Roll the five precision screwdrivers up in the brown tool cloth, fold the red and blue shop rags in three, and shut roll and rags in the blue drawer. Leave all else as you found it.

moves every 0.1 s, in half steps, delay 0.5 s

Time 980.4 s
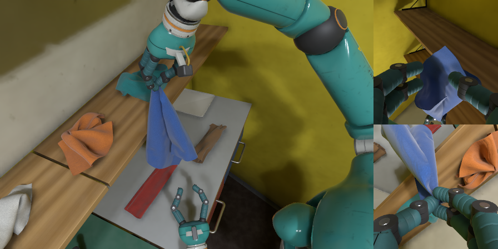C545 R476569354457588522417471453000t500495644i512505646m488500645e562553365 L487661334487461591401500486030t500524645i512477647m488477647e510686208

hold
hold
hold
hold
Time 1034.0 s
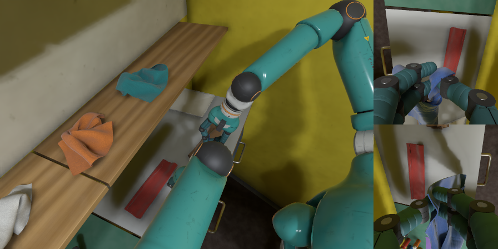C545 R505637366461592507584539462000t500494646i512504647m488504648e592561394 L484638320467592520416461539000t500503646i512493647m488496647e480571238

hold
hold
hold
hold
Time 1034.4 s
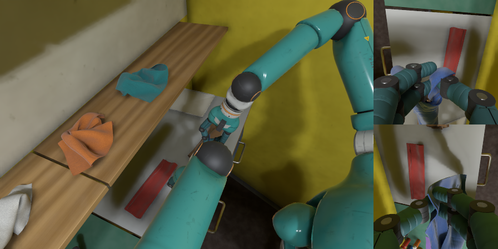C545 R505637366461592507584539462000t500494646i512504647m488504648e592561394 L484637320467592521416461539000t500503646i512493647m488496647e480571238

hold
hold
hold
hold
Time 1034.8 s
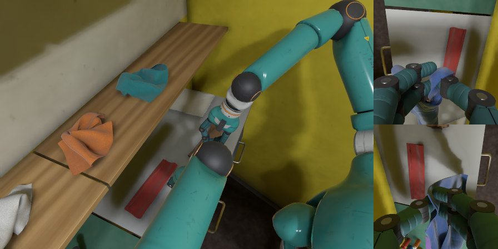C545 R505637366461592507584539462000t500494646i512504647m488504648e592561394 L484637320467592521416461539000t500503646i512493647m488496647e480571238

hold
hold
hold
hold
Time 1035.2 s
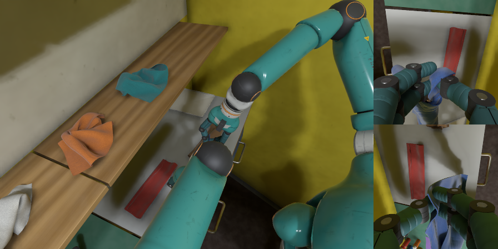C545 R505637366461592507584539462000t500494646i512504647m488504648e592561394 L484637320467592521416461539000t500503646i512493647m488496647e480571238

hold
hold
hold
hold
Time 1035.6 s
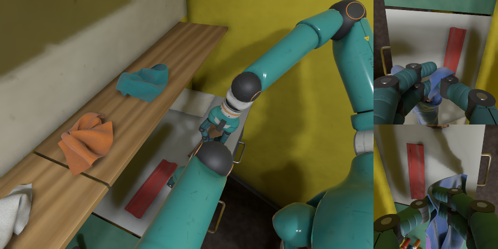C545 R505637366461592507584539462000t500494646i512504647m488504648e592561394 L484637320467592521416461539000t500503646i512493647m488496647e480571238

hold
L500498500500502500500
R496502499499502504500 L497492504498512500500
R490504498497506508500 L493486507494524501500
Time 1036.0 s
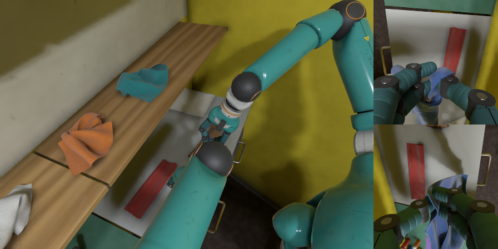C545 R505637366461592507584539462000t500494646i512504647m488504648e592561394 L484637320467592521416461539000t500503646i512493647m488496647e480571238

R488506498497506508500 L490484511493530503500
R488506498497506508500 L490482511494530501500
R490504498497506508500 L492482511494530501500
R490504498494506509500 L492482511491532503500
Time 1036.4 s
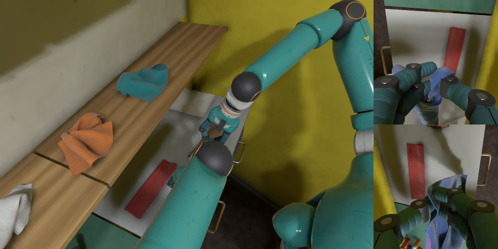C545 R505637366460592507584539461000t500494646i512504647m488504648e592561394 L484637320467592521417461540000t500503646i512493647m488496647e480571238

R488504500496506510500 L492482511491532503500
R488506500497508508500 L492482511494530501500
R488506498497508508500 L493484509494530501500
R490506498497506508500 L491484509491532503500
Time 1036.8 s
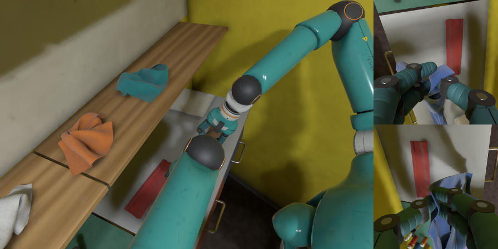C545 R502639366456589507579543457000t500494646i512504647m488504648e591561395 L482633322471593523428463559000t500503646i512493647m488496647e479572237

R490504498497506508500 L492482511491532503500
R488504498496506510500 L492482513493530503500
R488504498496506510500 L492482511494530501500
R488506498495506507500 L491482509494532501500e503496509
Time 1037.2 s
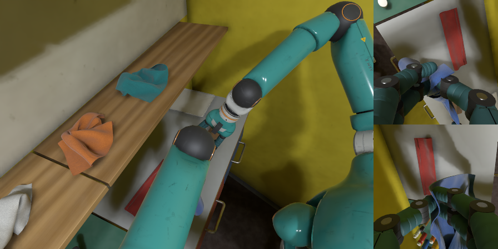C545 R500640366450587507574546451000t500494646i512504647m488504648e590562395 L480630325476594525444466575000t500503646i512494647m488496647e479573237

R490506498495506507500 L490482511493530503500
R490504498496506510500 L492482511491530503500
R490504500496508510500 L494482511492532501500
R488506500497508508500 L492482511494532501500
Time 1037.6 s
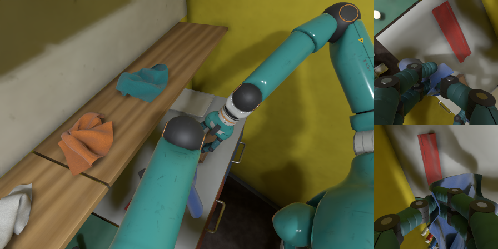C545 R497640365445583507569550447000t500494646i512504647m488504648e589563395 L479626327480595525464469588000t500503646i512494647m488495647e479574239

R486506498497506508500 L490482511493530503500
R488504498497506508500 L490484511493530503500
R492504499494504509500 L494486509493532503500
R494504497493500509500e503508507 L497488508495532503500
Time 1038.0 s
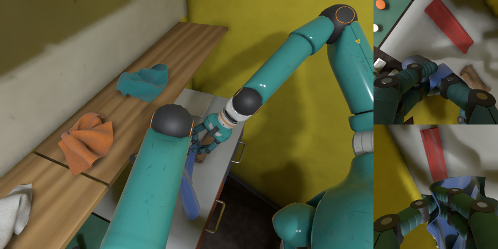C545 R495641365440580507563552442000t500494646i512504648m488504648e588564396 L477622329484596523485474595000t500503646i512494647m488495647e479573241

R494504497493500507500 L499488508497532504500
R492502497493500507500 L499490506497532504500
R493504495491498509500 L497490506495532503500
R494504497491498509500 L499490508496530501500
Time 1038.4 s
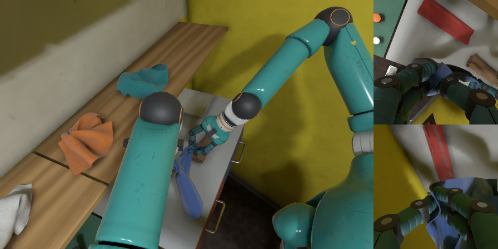C545 R492642365436577508557554438000t500494646i512504648m488504648e586565396 L475619331488597522508479597000t500503646i512494647m488495647e479574245

R494504497491500507500 L499490508496530501500
R494504497493500507500 L499490508497532504500
R492504497493500509500 L497490506497532504500
R492504497493498509500 L497488506497532504500
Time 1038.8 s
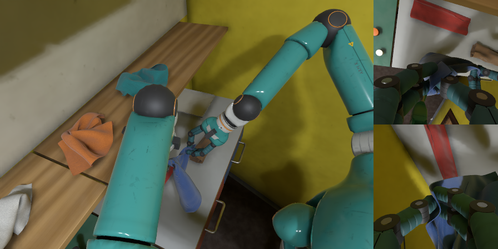C545 R490643364432573504554554435000t500494646i512504648m488504648e587567398 L475616333491597522531482593000t500503646i512494647m488495647e479575247

R492504497491498509500 L499488508495532503500
R494504497491500507500 L499490508495532503500
R495504495493500507500 L499490508497532504500
R495504495493500509500 L499490506497532504500
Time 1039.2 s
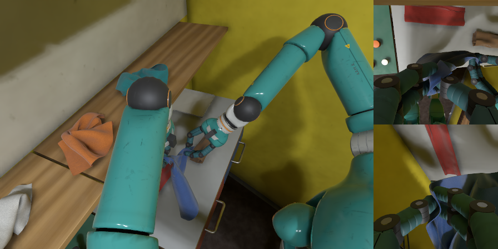C545 R489644363428569499552552432000t500494646i512505648m488504648e588571400 L474614334495598521552485584000t500503646i512494647m488495647e479576250

R494504497491498509500 L499490508498532502500
R494504499491498509500 L499490508496532501500
R492504497493500509500 L499490508495532503500
R493504495493500507500 L499488508497530504500
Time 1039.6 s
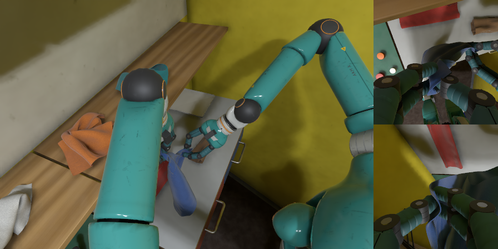C545 R487645362424565494549551429000t500494646i512505648m488504648e588575403 L474612336497598520571488569000t500503646i512494647m488495647e480576253

R493504495493498507500 L499488508497532504500
R494504497493498507500 L497490506497532504500
R496504499493500505500 L499492506497530506500
R496502499493500503500 L499494504499530506500
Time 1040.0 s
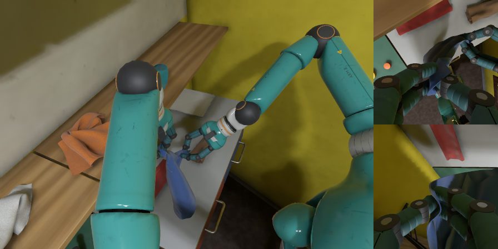C545 R486646361420559489546549426000t500494646i512505648m488504648e589580406 L474610337500598518586491551000t500503646i512494647m488495647e480577257

R496500497496498501500 L502494502499530506500
R496502497498498502500 L500496502499530506500
R498502498498498502500 L499496504499530508500
R498502500496498501500 L499496504499530508500
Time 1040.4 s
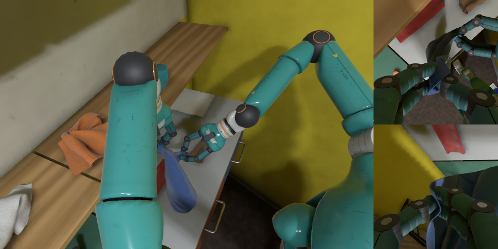C545 R485646360418555486545548424000t500494646i512505648m488504648e589585408 L473608339502599516595494530000t500503646i512495647m488495647e482577260

R498500500 L502496502499530506500
R498500500498498500500 L502496502499528506500
R496500497498498502500 L500496502499528506500
R496500497496498501500 L500496502499530506500
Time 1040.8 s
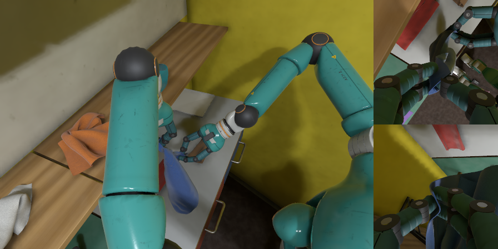C545 R484647360417553484545546423000t500494646i512505648m488504647e589587409 L473606340500599515600498508000t500503646i512495647m488495647e483577262

R498502498 L501496504499530506500
R498502500498500502500 L501496504499530506500
R498502498496498501500 L500496502499530508500
R498502500 L500496502499530508500
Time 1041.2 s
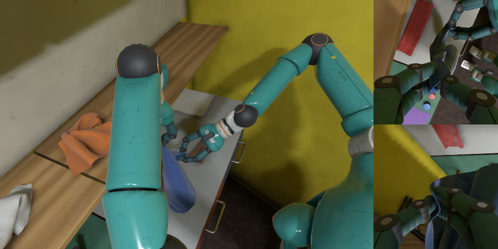C545 R483647360417552481546545423000t500494646i512505648m488504647e590588409 L474606340499599515599503486000t500503646i512495647m488494647e483577264

R496500499496498501500 L502494502499530506500
L500496502499528506500
R500500500500500500500 L500498500499528508500e503494494
R502498498502502498500 L501500496499528508500
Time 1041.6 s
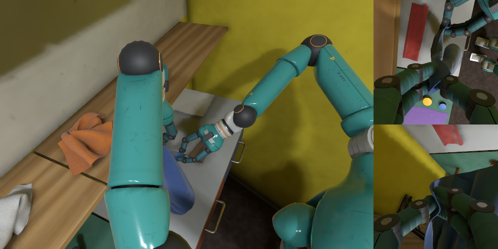C545 R483647359416551479546543422000t500494646i512505648m488504647e590589410 L474605341498599514593508464000t500503646i512495647m488494648e484577265

R502496498504502499500 L501500494498528510500
R502500500504502499500 L501504496498528510500
R502498500504502499500 L501502496499528508500
R504498501504502499500 L503502496499528508500
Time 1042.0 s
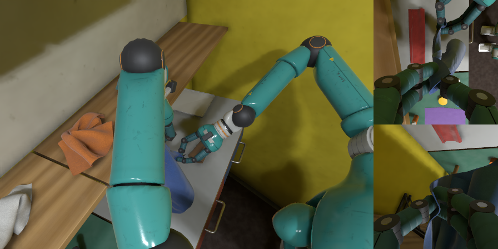C545 R482647359416550477546542422000t500494646i512505648m488504647e590590410 L474604342496599515583512445000t500503646i512495647m488494648e484577265

R504496501504502499500 L501502494498528510500
R504496501504502499500 L501502494498528510500
R502498500504502499500 L501502494499528508500
R502498500504502499500 L503502496497528508500
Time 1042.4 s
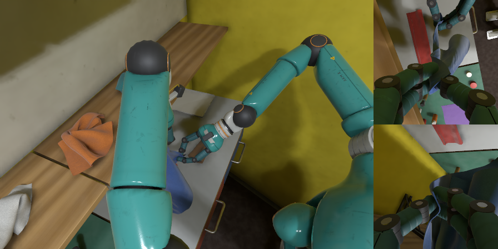C545 R483646359417551480546543422000t500494646i512505648m488504647e589589410 L474605341492599515568516429000t500503646i512495647m488494648e484576264

R502496500504502499500 L503502496496530510500
R502496500504502499500 L503500496498528510500
R502500500502502498500 L501500496499516506500
R500500500
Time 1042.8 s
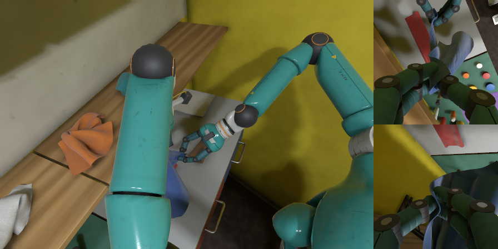C545 R484646359417553482545545423000t500494646i512505648m488504647e589587409 L474605340489598516551520416000t500503646i512495647m488494648e483576262

hold
hold
L500500500
hold
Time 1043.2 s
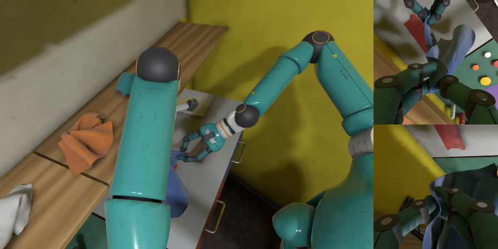C545 R484645359417554485544547424000t500494646i512505648m488504647e589585408 L474605339486597517532521408000t500503646i512495647m488494648e482577260

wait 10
R506498503507500495500 L501508494500506502500
R512496504513500492500 L504514488499510506500
R514492504514498490500 L506518485497510506500
R514494504514498488500 L506518487497510506500
R513494506514498488500e498454475 L504518486497512506500
